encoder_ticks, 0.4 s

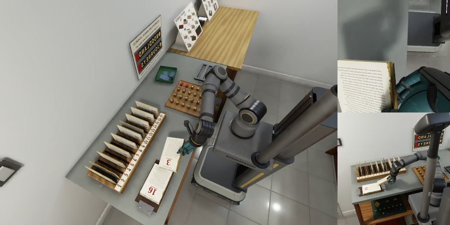R joints 21 64 101 123 100 -75 63, 326 320 130, 60 58 -55, -39 -38 -84, 10, tips 12 29 104, 17 52 104, 4 51 105. Torso joints 574. Base. Camera 220 611 887, 28 -52 -81, -90 -43 -4
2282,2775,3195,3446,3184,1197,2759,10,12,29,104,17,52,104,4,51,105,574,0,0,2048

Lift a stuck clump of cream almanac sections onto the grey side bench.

2283,2775,3196,3448,3183,1197,2760,0,13,49,95,17,42,101,4,43,102,574,-1,-15,2048
